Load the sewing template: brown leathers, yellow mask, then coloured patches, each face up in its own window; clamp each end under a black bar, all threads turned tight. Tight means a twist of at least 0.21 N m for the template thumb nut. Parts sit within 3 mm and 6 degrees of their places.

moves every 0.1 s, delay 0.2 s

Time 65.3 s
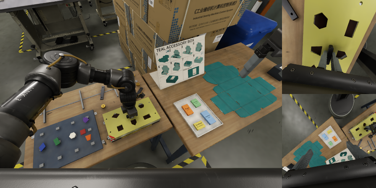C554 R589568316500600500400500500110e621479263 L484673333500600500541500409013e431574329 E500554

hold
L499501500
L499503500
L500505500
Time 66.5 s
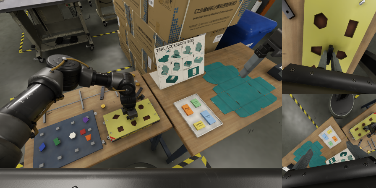C554 R589568316500600500400500500110e621479263 L483678334500600500542500409013e431577328 E500554

hold
hold
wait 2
L500492500
L498484499500498500503
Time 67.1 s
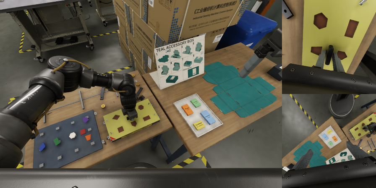C554 R589568316500600500400500500110e621479263 L483680334500600500542500409023e432579328 E500554

L487478496500493500500
L473478491500488500505
L457484487500484500500
L447493484500481500503
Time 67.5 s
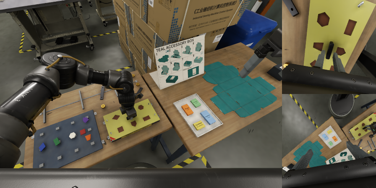C554 R589568316500600500400500500110e620479263 L480673332500600500547500412028e428575329 E500554

L441500481500480500500
L441501481500481500503
L442501482499481500500
L441501481499481500503
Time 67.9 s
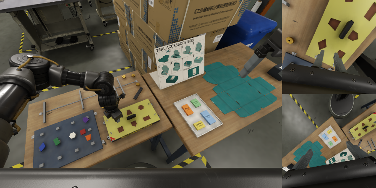C554 R589568316500600500400500500110e621479263 L459671326501600500568500427034e408574325 E500554

L441501481500481501500e445494472
L441501481500481501503
L442501482500480500500
L442501481500480500503
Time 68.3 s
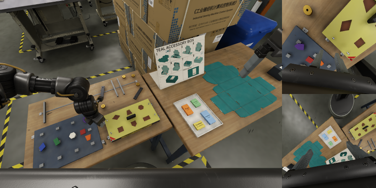C554 R589568316500600500400500500110e621479263 L436671319500600500585500447040e385573315 E500554

L441501481500481500500
L442501482500481500500
L449504484500482500500
L459507487500485500500
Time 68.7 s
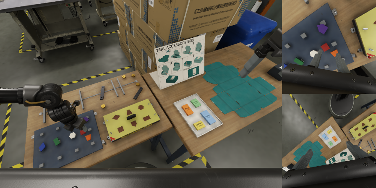C554 R589568316500600500400500500110e621479263 L412671311500600500596500472043e364571298 E500554

L476511493500491500500e489498483
L491513497500496501503e499503497
L499510500
hold
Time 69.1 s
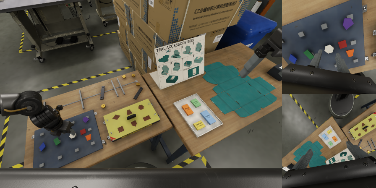C554 R589568316500600500400500500110e621479263 L398675307500600500600500490043e353569284 E500554

L500500501500500500500
hold
hold
hold
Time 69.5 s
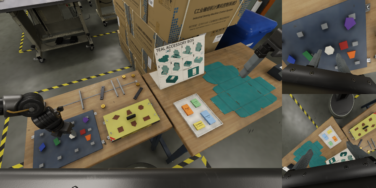C554 R589568316500600500400500500110e621479263 L398676307500600500600500491046e354570284 E500554

L501500500
hold
hold
hold
L500508500
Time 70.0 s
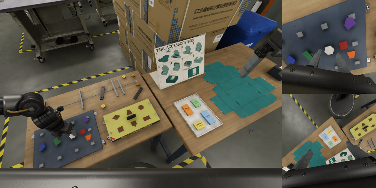C554 R589568316500600500400500500110e621479263 L398676307500600500600500491046e354570284 E500554

L501516500
L501519500
L500516500
L500509500
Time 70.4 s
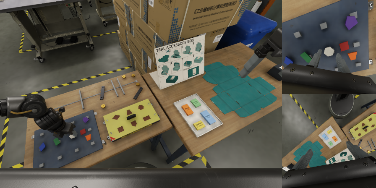C554 R589568316500600500400500500110e621479263 L398681307500600500600500491046e355572285 E500554

hold
hold
L500500500500499500481
hold
hold
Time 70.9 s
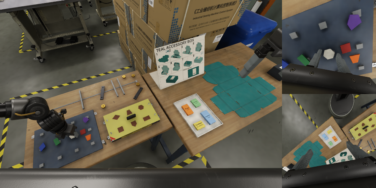C554 R589568316500600500400500500110e621479263 L398684307500600500600500491046e356574286 E500554

hold
hold
hold
L500492499
L503485501
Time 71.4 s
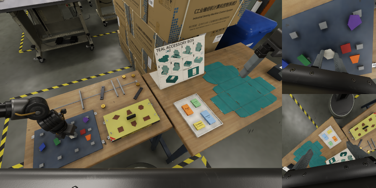C554 R589568316500600500400500500110e621479263 L398684307500600500600500491032e356574286 E500554

L517483508
L534486515
L548489521e532504541
L555492525e540503547
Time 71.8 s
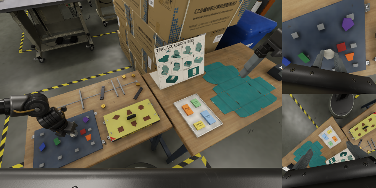C554 R589568316500600500400500500110e621479263 L403679309500600500600500491032e356573287 E500554

L558493527
L558493527
L557494526
L557495525
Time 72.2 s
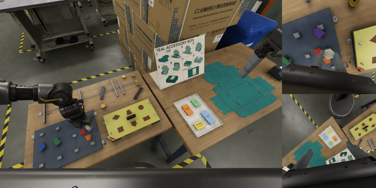C554 R589568316500600500400500500110e621479263 L424675318500600500600500491032e371574304 E500554

L558497526
L559499526
L559501527
L557502526e559501519
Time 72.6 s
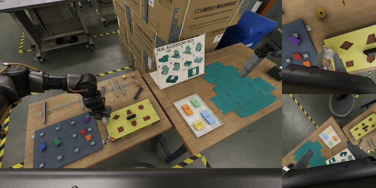C554 R589568316500600500400500500110e621479263 L448674329500600500600500491032e392576318 E500554

L557502525
L558502526
L558502526
L557502526
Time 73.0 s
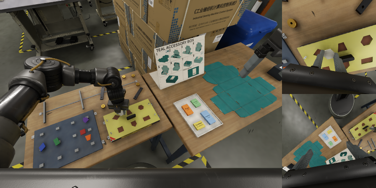C554 R589568316500600500400500500110e621479263 L471674340499600500600500491032e416577326 E500554

L553503524
L545505520
L528509513
L512511506
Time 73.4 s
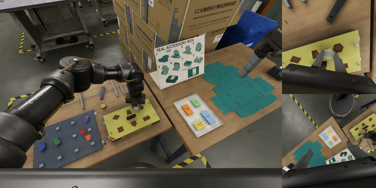C554 R589568316500600500400500500110e621479263 L493676350500600499600500491032e442579327 E500554

L502509502
hold
hold
hold
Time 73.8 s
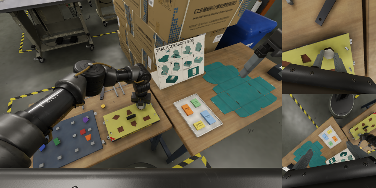C554 R589568316500600500400500500110e621479263 L499679352500600500600500491032e453581325 E500554

L500500500500501500500
hold
hold
hold
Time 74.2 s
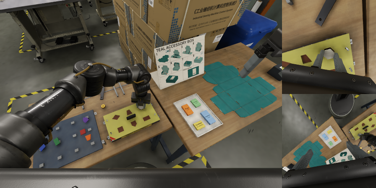C554 R589568316500600500400500500110e621479263 L498679352500600500600500491032e453581325 E500554

L500502500
L500505500500500500510
L500504500500500500509
hold
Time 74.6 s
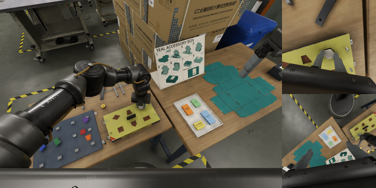C554 R589568316500600500400500500110e621479263 L499680352500600500600500491032e453581325 E500554

hold
hold
hold
L500492500
L497484499500502500500
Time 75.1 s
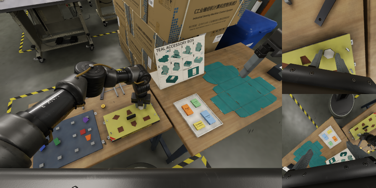C554 R589568316500600500400500500110e621479263 L498681352500600500600500491041e453582325 E500554

L484477493500507500500
L469477486500512500500
L453482479500516500500
L445490475499518499500
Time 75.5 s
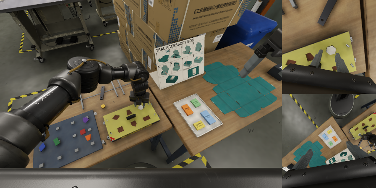C554 R589568316500600500400500500110e620479263 L494674351500600500599500485041e448578327 E500554

L440497473499518500500
L441500474499518500497e440491495
L441502473499519500500
L442502473499519500500
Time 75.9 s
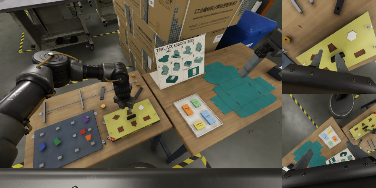C554 R589568316500600500400500500110e621479263 L473670341500600500592500461041e424574329 E500554

L442503473500518500500
L441503473500517500500
L441504473500518500500
L442503473500518500500
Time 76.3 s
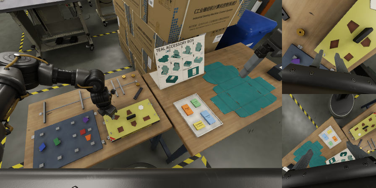C554 R589568316500600500400500500110e621479263 L450671330500600501579500439038e400571324 E500554

L441503473499518501500e449492469
L442503474499518500500e451491465
L448505477500517500500
L456508480500515500500
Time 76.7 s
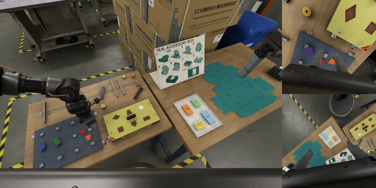C554 R589568316500600500400500500110e621479263 L426673319500600500561500421038e379569312 E500554

L473513487500510500500
L489515496
L500511500
hold
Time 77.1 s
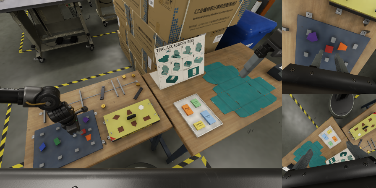C554 R589568316500600500400500500110e621479263 L411677313501600500547500411038e365568300 E500554

hold
hold
hold
L500508500
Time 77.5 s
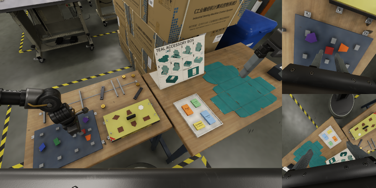C554 R589568316500600500400500500110e621479263 L411679313500600500546500411038e364570299 E500554

L501516500
L501519499
L500515500500501500500
L499509499
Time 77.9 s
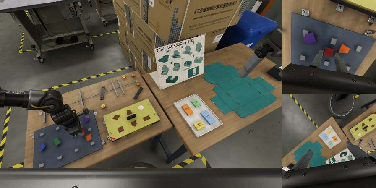C554 R589568316500600500400500500110e621479263 L411683313500600500546500411038e365572299 E500554

L499504500
L500501500
L500500500500500500487
hold
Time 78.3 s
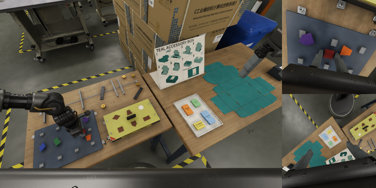C554 R589568316500600500400500500110e621479263 L411686313500600500546500411038e367575300 E500554

hold
hold
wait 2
L500492500
L503484500
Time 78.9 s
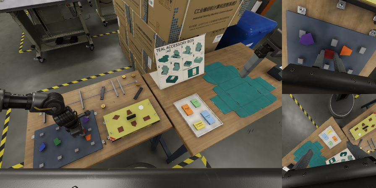C554 R589568316500600500400500500110e621479263 L411686313500600500546500411029e366575299 E500554

L519481501
L536483501e524495525
L551486502500501501500
L559488503500502501500
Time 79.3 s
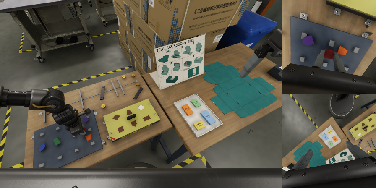C554 R589568316500600500400500500110e621479263 L416680313501600500546500411029e367572301 E500554

L563489503
L562489503500501500500
L563492502500501500500e561502531
L562496501500502500500
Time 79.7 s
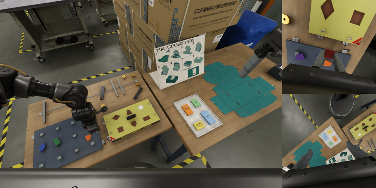C554 R589568316500600500400500500110e621479263 L439675314500600500544500410029e384573315 E500554

L557503502
L548508502
L530513501
L513514500
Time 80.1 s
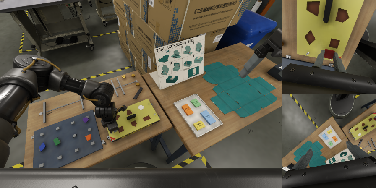C554 R589568316500600500400500500110e621479263 L463675315499600500542500409029e408575325 E500554

L502510500500501499500
hold
hold
L500500499
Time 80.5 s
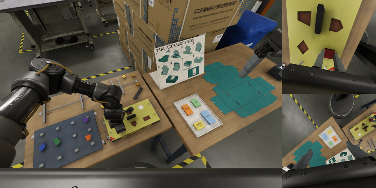C554 R589568316500600500400500500110e621479263 L469679315500600500542500409029e417580326 E500554

hold
hold
L500503500
L500505500500500500510
